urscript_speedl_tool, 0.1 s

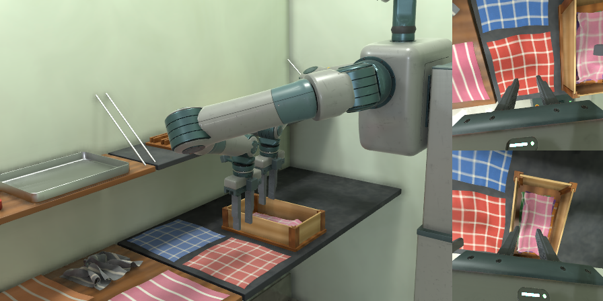R 118 677 1775, -4 99 9, 64 -4 77, 45. L 28 683 1583, -3 100 6, 65 -2 76, 48. Base. Camera 816, -1 27 96, 100 4 0

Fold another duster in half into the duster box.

speedl(in_tool([-0.168, -0.103, -0.019, 0.09, -0.10, 0.00]), a=5) # right
rq_move(158) # right
speedl(in_tool([0.164, -0.017, 0.050, 0.00, -0.10, 0.00]), a=5) # left
rq_move(154) # left
set_base([0.000, 0.000, 0.00])
